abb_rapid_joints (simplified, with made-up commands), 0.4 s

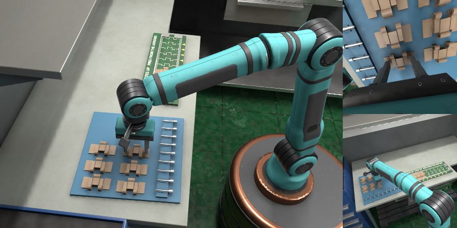R joints -14 8 96 0 76 110, 717 161 30, 1 0 -100, 99 -11 1, 54. Camera 684 813 896, -7 -68 -73, -100 6 5
MoveAbsJ [-13.8,8.0,95.6,-0.3,75.9,110.1], v10, fine, tool0;
g_MoveTo 54.1;

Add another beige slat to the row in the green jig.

MoveAbsJ [-13.8,8.1,96.0,-0.2,75.6,110.2], v20, fine, tool0;
